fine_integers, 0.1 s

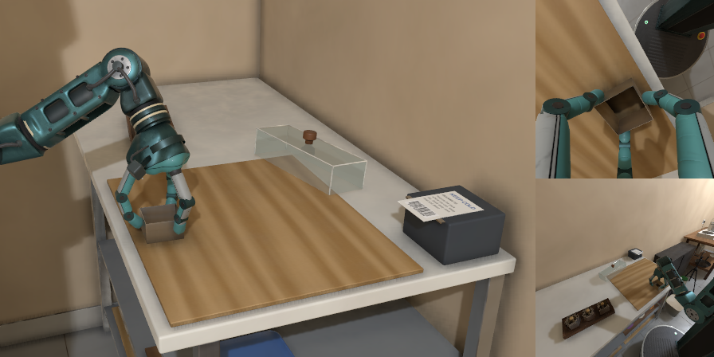R 203 -278 38, -1 0 -100, 32 95 -1, 65, tips 0 -43 153, 33 19 152, -37 21 153. Camera -629 -808 541, 85 35 -40, 39 -92 2
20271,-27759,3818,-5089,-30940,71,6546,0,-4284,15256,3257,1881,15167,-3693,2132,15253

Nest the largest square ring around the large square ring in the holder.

20270,-27763,4111,-5089,-30937,68,5061,0,-3486,15130,2769,1595,15068,-2801,1537,15047
